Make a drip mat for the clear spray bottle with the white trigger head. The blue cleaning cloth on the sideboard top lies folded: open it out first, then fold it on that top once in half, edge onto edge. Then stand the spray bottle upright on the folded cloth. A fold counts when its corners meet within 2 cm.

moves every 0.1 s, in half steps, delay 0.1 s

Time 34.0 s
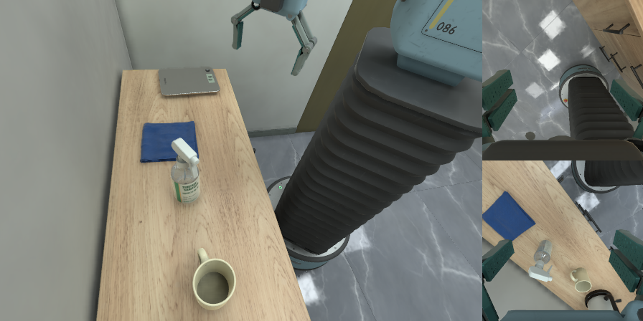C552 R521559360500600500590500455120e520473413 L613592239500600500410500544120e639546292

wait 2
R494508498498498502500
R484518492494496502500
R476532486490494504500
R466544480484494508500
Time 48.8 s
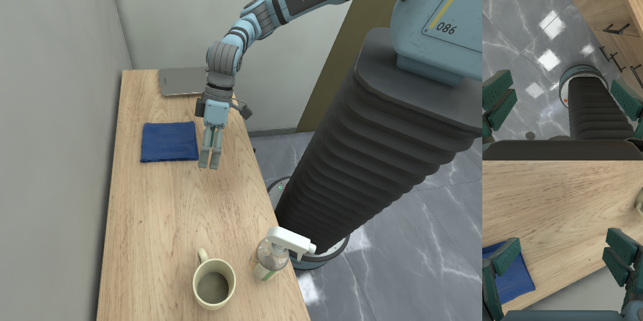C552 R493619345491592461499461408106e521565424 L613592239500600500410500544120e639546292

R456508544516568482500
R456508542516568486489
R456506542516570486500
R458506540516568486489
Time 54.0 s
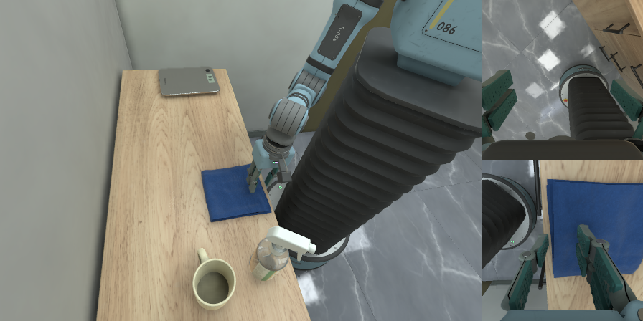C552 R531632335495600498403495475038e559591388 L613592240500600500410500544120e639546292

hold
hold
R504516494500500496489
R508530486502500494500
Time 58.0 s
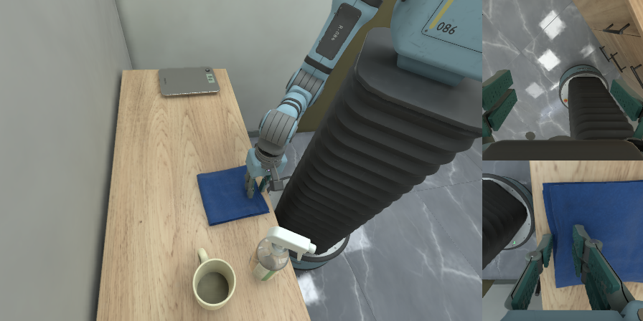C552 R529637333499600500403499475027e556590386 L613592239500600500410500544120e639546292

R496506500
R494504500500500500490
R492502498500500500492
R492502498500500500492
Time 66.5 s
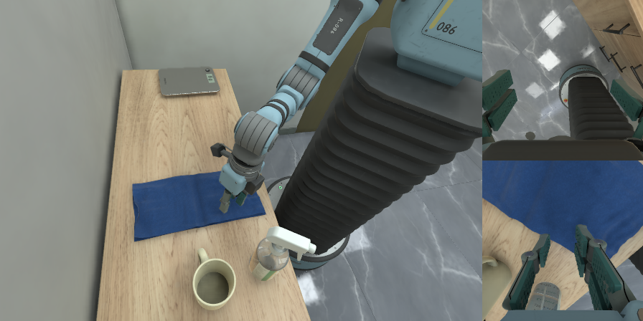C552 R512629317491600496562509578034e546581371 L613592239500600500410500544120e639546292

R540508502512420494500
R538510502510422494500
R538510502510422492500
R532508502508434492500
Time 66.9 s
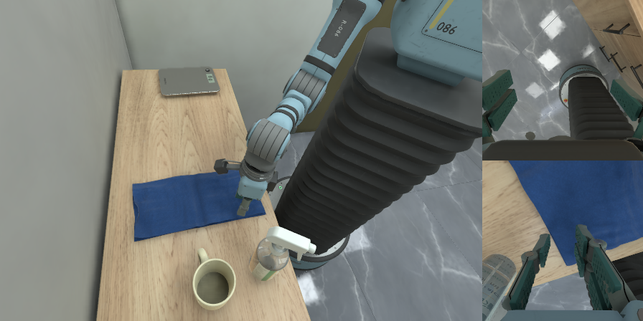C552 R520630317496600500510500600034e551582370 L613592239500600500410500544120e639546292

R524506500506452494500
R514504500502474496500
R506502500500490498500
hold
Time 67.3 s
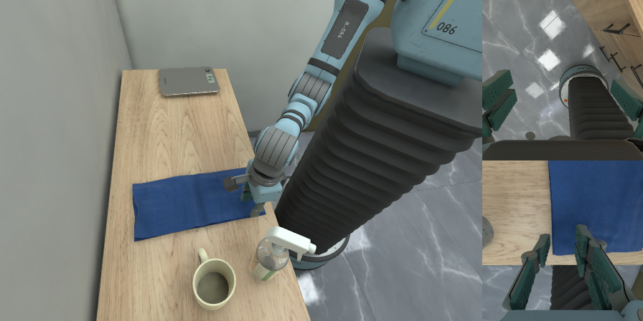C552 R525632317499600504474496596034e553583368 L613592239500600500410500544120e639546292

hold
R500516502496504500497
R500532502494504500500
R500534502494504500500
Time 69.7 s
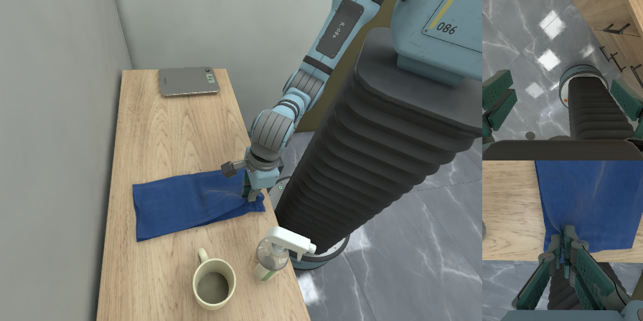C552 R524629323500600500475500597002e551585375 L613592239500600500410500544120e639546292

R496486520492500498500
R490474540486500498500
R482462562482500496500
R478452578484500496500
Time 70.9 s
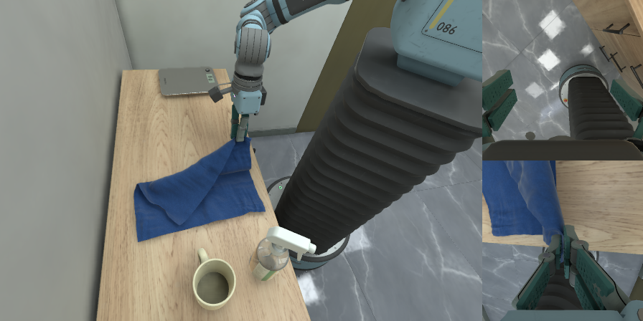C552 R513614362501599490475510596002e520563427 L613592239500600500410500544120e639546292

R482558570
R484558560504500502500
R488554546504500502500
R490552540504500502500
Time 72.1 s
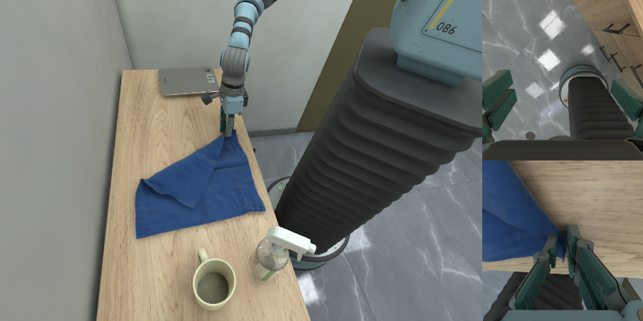C552 R507635386500600496474504597012e520551440 L613592239500600500410500544120e639546292

R492518526506500500500
R496520520
R498514510506500500500
R500502500506500500514
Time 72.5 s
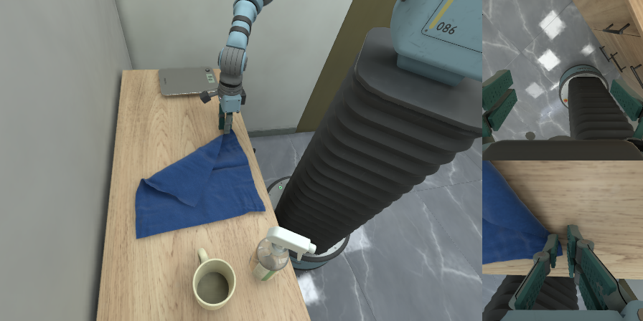C552 R506638390500600499474502597012e521551441 L613592240500600500410500544120e639546292

R502480494508500500500
R504464490508500502524
R504454488508500502500
R502458488506500500500
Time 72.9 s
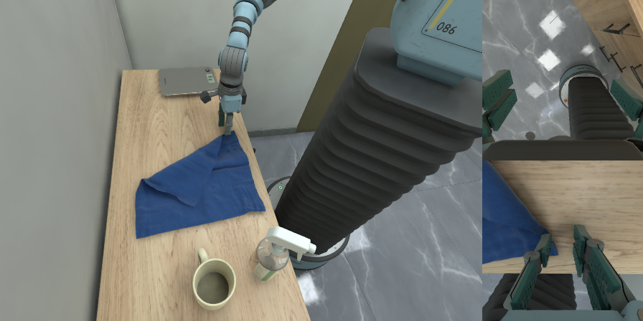C552 R506636390500600503474497597030e520551440 L613592239500600500410500544120e639546292

R502474494504500500500
hold
R500498500
hold
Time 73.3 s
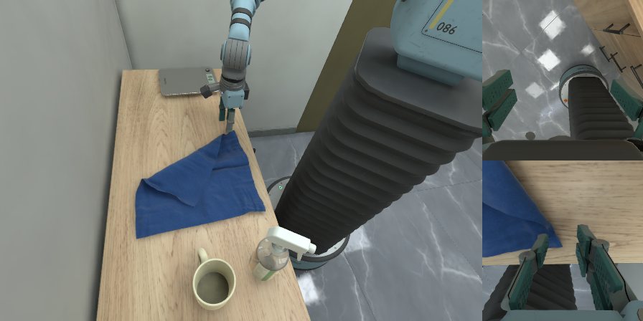C552 R506629388499600506474494596038e517547438 L613592239500600500410500544120e639546292

R500498496
R498494480500496500500
R496490456498492500497
R492488430496488500500
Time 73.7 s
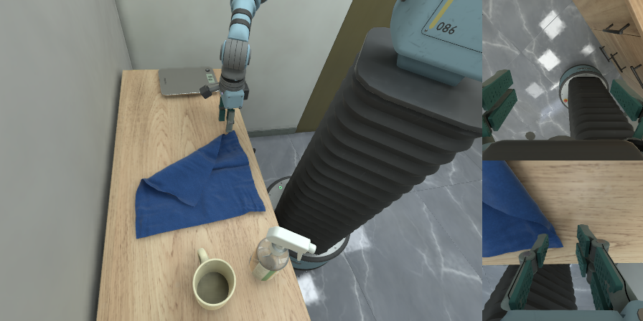C552 R506629386499600506474494596038e518550438 L613592240500600500410500544120e639546292

R488486412496486500500
R480490402496482500500
R472496398496478502500
R466502398498478502500
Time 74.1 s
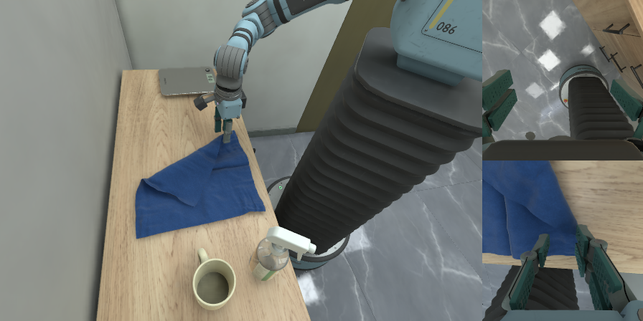C552 R504626373500600505466496594035e524568424 L613592240500600500410500544120e639546292

R462504402500478504500
R460506402498476504500
R458506402498476504500
R460510406498482504500
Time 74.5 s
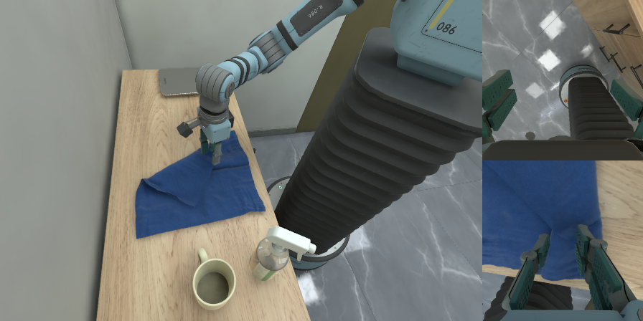C552 R496627349500600504449497586035e528577398 L613592239500600500410500544120e639546292

R464516410498486504500
R472518428
R480516448498496506500
R488510474
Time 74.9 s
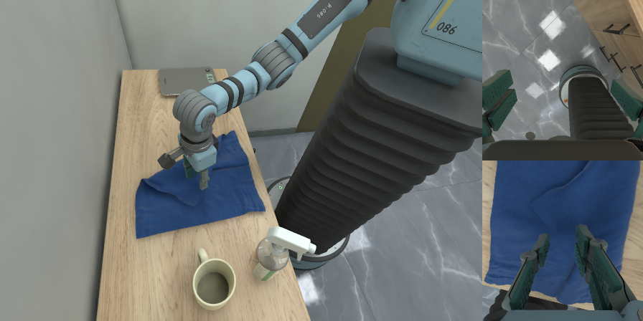C552 R490630333501600504440497580035e528571375 L613592239500600500410500544120e639546292

hold
hold
R498500502
hold
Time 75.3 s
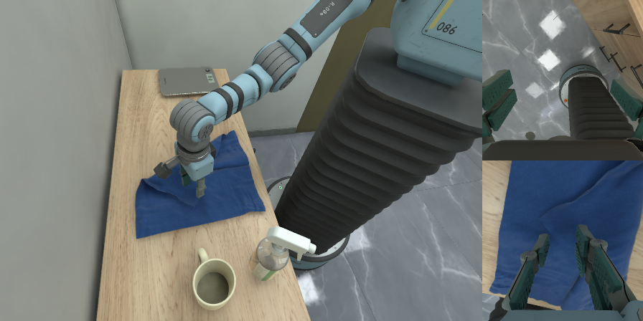C552 R488631328499600503440497580035e529569371 L613592239500600500410500544120e639546292

hold
R502512488498500498500
R504524476496498498500
R504528472496500498500
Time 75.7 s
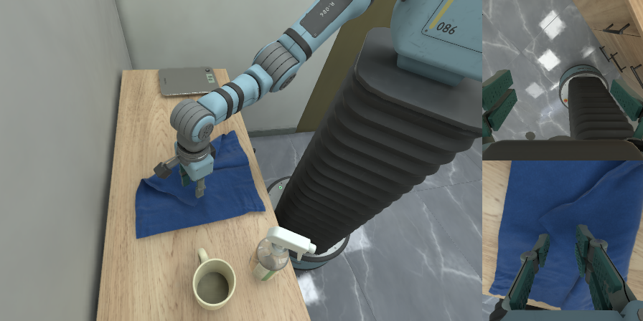C552 R488631328498600503440497580035e529569370 L613592239500600500410500544120e639546292

R504526476
R502522484498498500500
R502518492498496500491
R498510500498496500500
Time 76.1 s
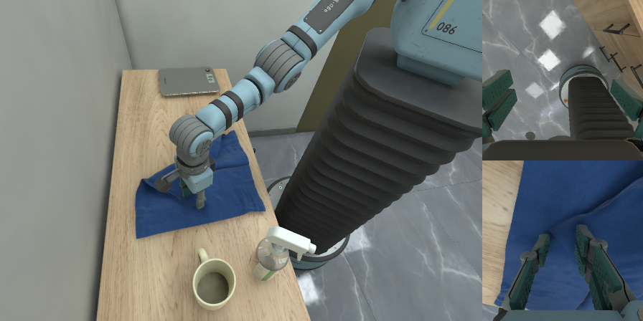C552 R489638323500600501439499579035e529565364 L613592239500600500410500544120e639546292

R494504506498498502490
R492504508500500500490
R492504510500500500490
R494504508500500500493
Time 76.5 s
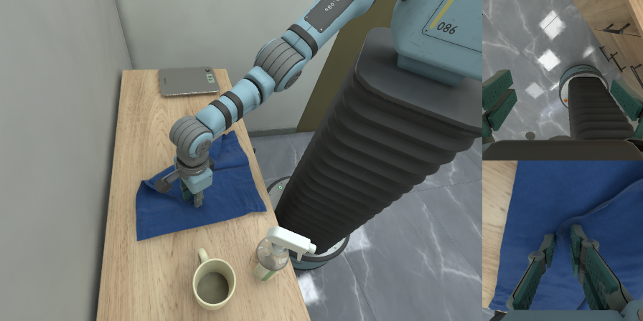C552 R488638324500600500438500578016e528564364 L613592240500600500410500544120e639546292

R494504510500500500494
R494504510500500500495
R494504510
hold
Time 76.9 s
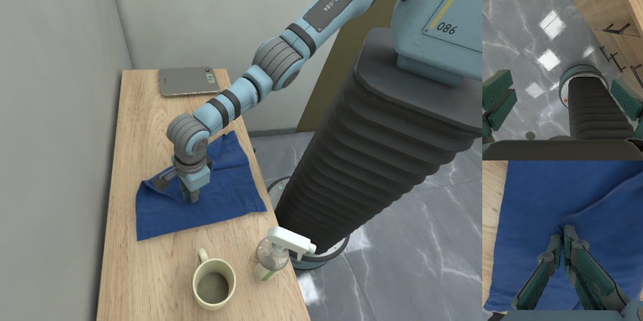C552 R486639325500600500438500578002e528564365 L613592239500600500410500544120e639546292

R498500504500502500500
R498484504500504500500
R496466506500508500500
R496454506
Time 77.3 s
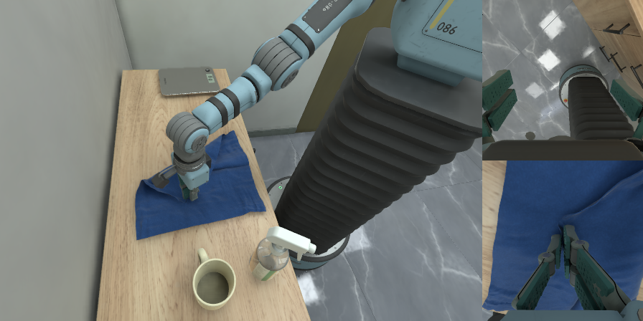C552 R486638326500600500439500579002e528566367 L613592239500600500410500544120e639546292

R496454506500500498500
R498470504
hold
hold
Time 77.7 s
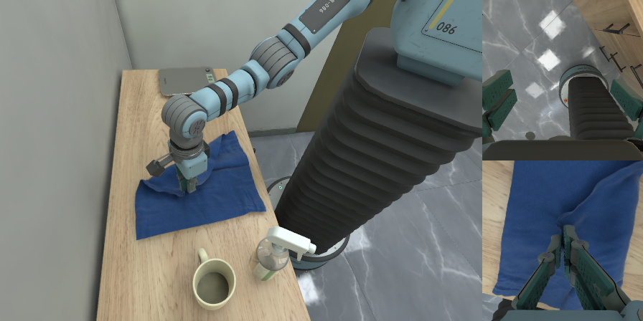C552 R485629327500600500440500580002e527567370 L613592240500600500410500544120e639546292

hold
R488486516500500504500
R472472532500500508500
R456458550500500512500
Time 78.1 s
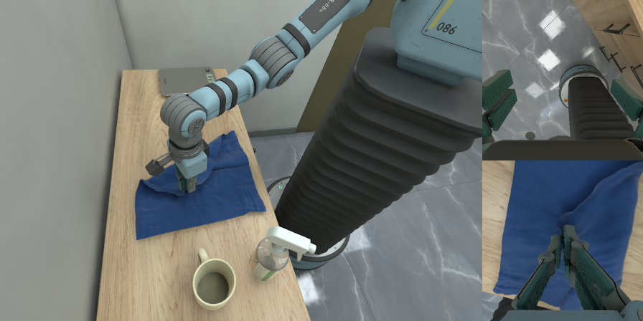C552 R484629328499600500440499580002e526567371 L613592239500600500410500544120e639546292

R446450562502500516500
R440446570502502524500
R436450574504504530500
R434470576504506534500
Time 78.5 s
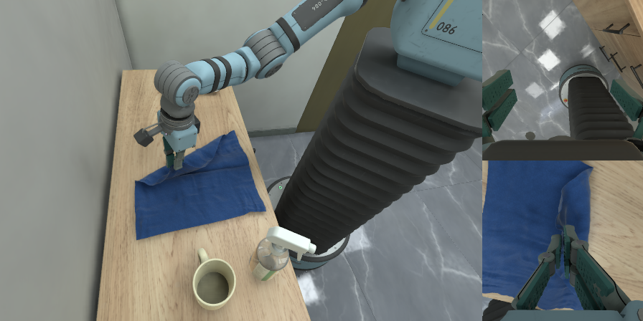C552 R474619339487599500441492580002e522568383 L613592239500600500410500544120e639546292

R432494578502506534500
R432524578502506532500
R436544572500504524500
R444560562500504514500
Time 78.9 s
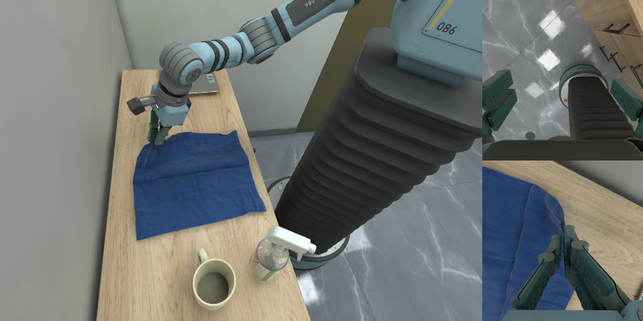C552 R460617355465594503447478582002e519569398 L613592239500600500410500544120e639546292

R452564552
R464560540500502504500
R472552534498504504500
R478542528498506502500
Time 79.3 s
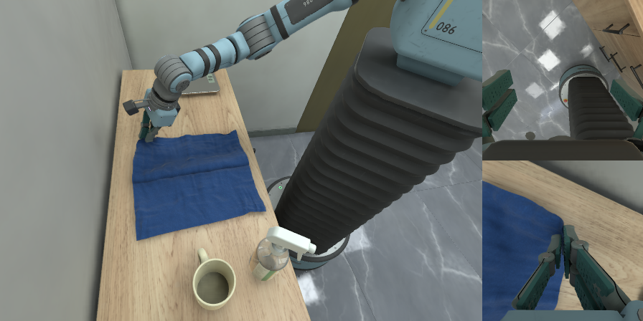C552 R450630365460592503450476583002e519569402 L613592240500600500410500544120e639546292

R482530522498506502513
R486514514498504502500
R494502510498504502509
R498488508496508502500
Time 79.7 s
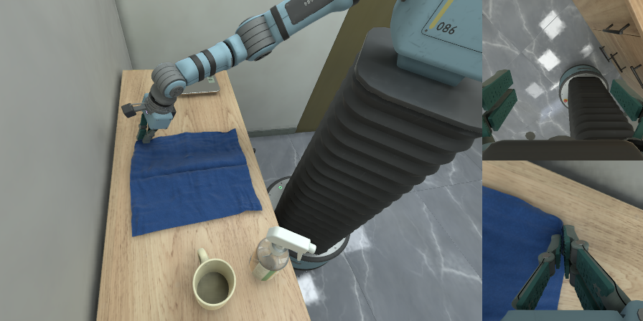C552 R446636370460592503453477585002e519568399 L613592239500600500410500544120e639546292

R500482510494514500500
R492490516
R486508524498504500500
R486520524
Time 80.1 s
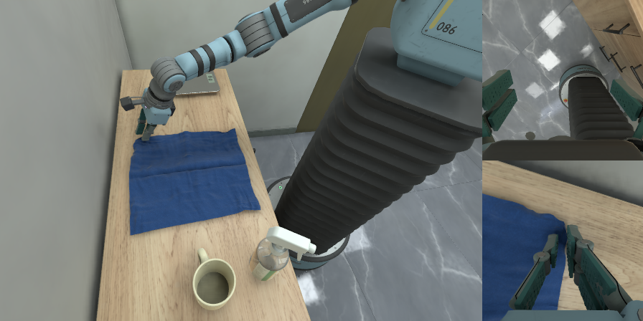C552 R445634372460592503459479589011e518567402 L613592239500600500410500544120e639546292

R490522518
R494512508
R498498502500500500515
R504478496
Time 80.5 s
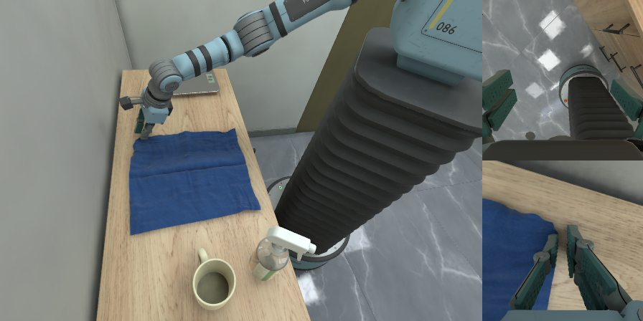C552 R443637376460592503460480589011e517566401 L613592239500600500410500544120e639546292

R510460490502500500526
R512452488
R512456490500500500500
R508474494
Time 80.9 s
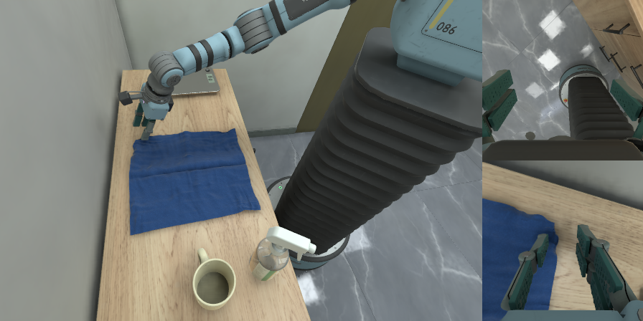C552 R444631374459591504460479589038e517566405 L613592239500600500410500544120e639546292

hold
hold
hold
R512496488500502496500
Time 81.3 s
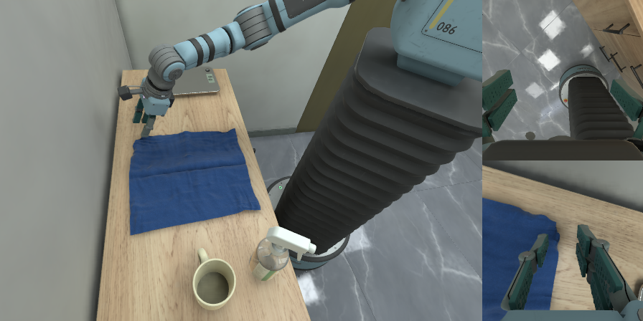C552 R445628374460591503460479589038e517565407 L613592239500600500410500544120e639546292

R528492474498502492500
R546490458496504488500
R558490446496506486497
R566488438494506482500
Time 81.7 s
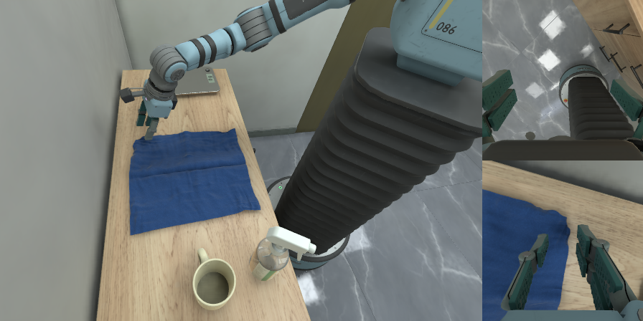C552 R450626369464593503460482590038e517566406 L613592240500600500410500544120e639546292

R568486436494506480500
R568488438494506480500
R562488442496504482500
R550490454496504486500
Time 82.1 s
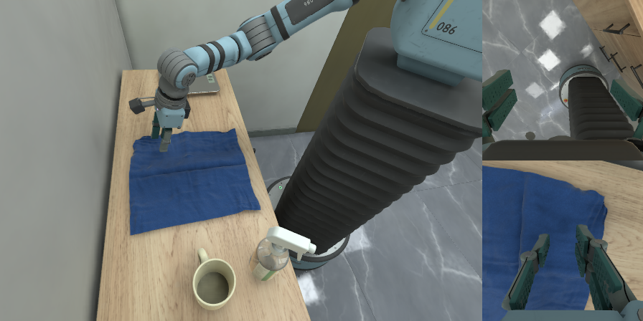C552 R464624356475597501463490592035e519569400 L613592239500600500410500544120e639546292

R538492466496502488500
R522496482
hold
R500500500
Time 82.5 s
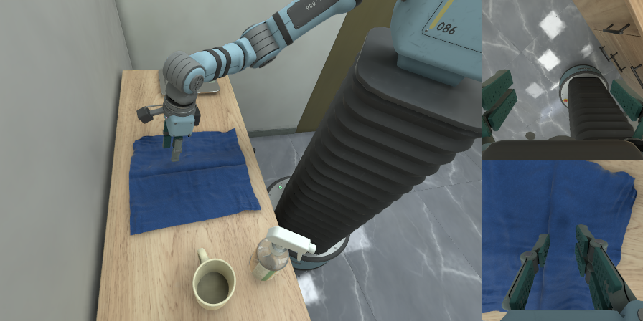C552 R472622349482598499464495593035e521570395 L613592239500600500410500544120e639546292

hold
R504500498
R522502488502502498500
R544506474502504496500
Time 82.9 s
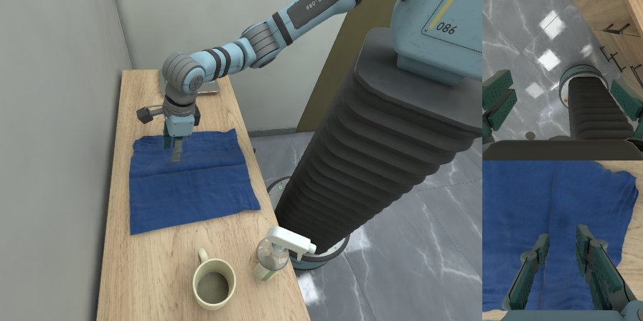C552 R472622349483598499463495593035e521570395 L613592239500600500410500544120e639546292

R568510456502506492500
R586512446502508490500
R598514438502508488500
R598514438502508488500
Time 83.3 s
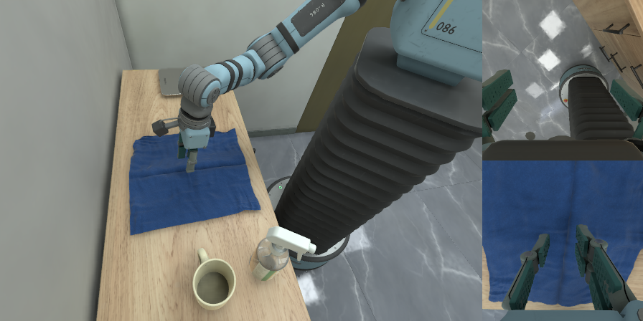C552 R485624341487599501467495594035e527575389 L613592240500600500410500544120e639546292

R598514438502508488500
R600514438502508488500
R594516442502508488500
R590520444502506490500
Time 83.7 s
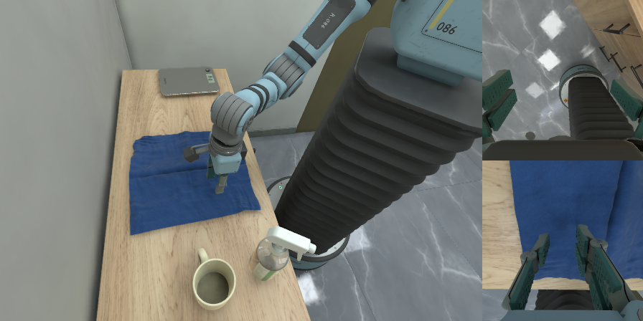C552 R505627329495600503472496596035e539580377 L613592239500600500410500544120e639546292

R572520456500504494500
R554518468
R528512484
R510506494
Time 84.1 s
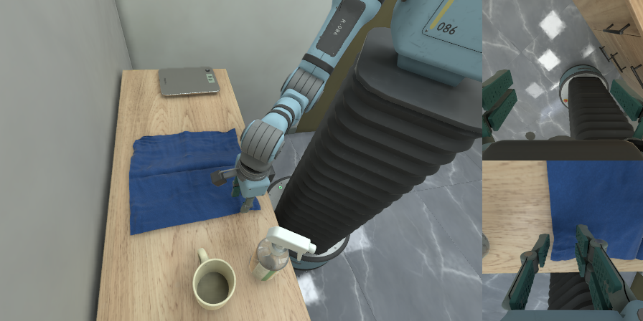C552 R520631319499600504475496597035e549582369 L613592239500600500410500544120e639546292

R500500500
hold
R500502500500500500496
R502512504498500500500
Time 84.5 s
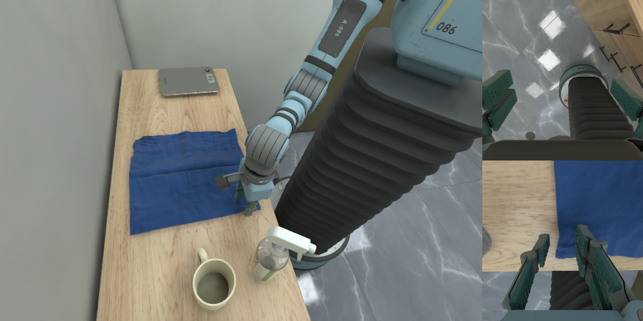C552 R521632318499600504475496597035e550582369 L613592239500600500410500544120e639546292

R506524508
R506528508498498500500
R504524506498498498500
R502520504
